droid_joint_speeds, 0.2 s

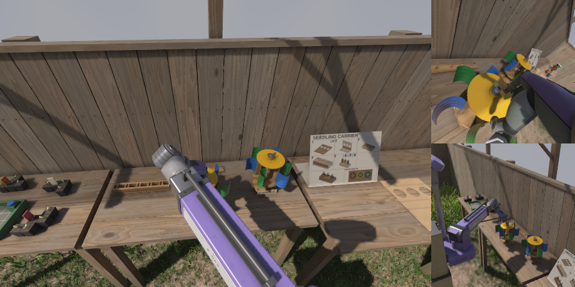R joints -29 99 40 -37 -98 87, 564 159 261, 0 1 -100, 45 -89 -1, 31, tips 15 15 122, 14 87 122, 7 36 87, -9 32 78, -18 32 70. Torso joints 704. Base. Camera 41 159 875, 77 -12 -63, -15 -99 0

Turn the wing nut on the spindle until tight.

[-0.07, -0.02, 0.056, 0.00, -0.03, 0.07, 0.70, 0.000, 0.000, 0.000, -0.002, -0.013, 0.002, 0.000, 0.000, 0.000, 0.000, 0.000, 0.000, 0.000, 0.000, 0.000, 0.000, 0.000, 0.000, 0.00]
